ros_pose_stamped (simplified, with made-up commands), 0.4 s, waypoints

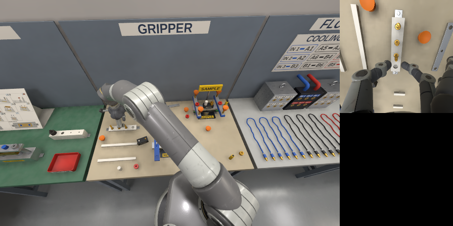R 456 570 942, 0 0 -100, 97 23 0, 25, tips 0 -25 176, 30 125 157, 0 23 179, -30 125 157. Base. Camera 13 170 1725, 59 10 -80, 17 -99 0
pose: {position: {x: 0.4563, y: 0.5698, z: 0.9423}, orientation: {x: -0.619, y: -0.785, z: 0.001, w: 0.000}}
gripper: {position: 0.0251}
thumb: {thumb_x: 0.0000, thumb_y: -0.0252, thumb_z: 0.1760}
index: {index_x: 0.0303, index_y: 0.1248, index_z: 0.1567}
middle: {middle_x: 0.0000, middle_y: 0.0233, middle_z: 0.1786}
ring: {ring_x: -0.0303, ring_y: 0.1246, ring_z: 0.1568}
base: {forward: 0.0000, left: 0.0000, turn_left: 0.000}

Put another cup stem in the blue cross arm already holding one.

pose: {position: {x: 0.4569, y: 0.5698, z: 0.8954}, orientation: {x: -0.620, y: -0.784, z: -0.001, w: 0.000}}
gripper: {position: 0.0252}
thumb: {thumb_x: 0.0000, thumb_y: -0.0258, thumb_z: 0.1760}
index: {index_x: 0.0303, index_y: 0.1239, index_z: 0.1572}
middle: {middle_x: 0.0000, middle_y: 0.0234, middle_z: 0.1785}
ring: {ring_x: -0.0303, ring_y: 0.1241, ring_z: 0.1574}
